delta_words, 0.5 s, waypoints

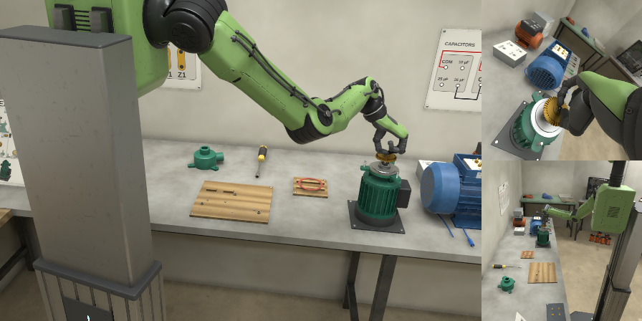R 446 553 1118, 0 100 -1, 99 0 -16, 0, tips 11 37 107, 24 53 109, 7 45 74, -10 41 66. Base. Camera 767, 1 46 89, 100 -2 0

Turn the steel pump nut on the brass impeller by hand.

R left 1 down 1 away 1t508504497i496496496r500500499 B500500500
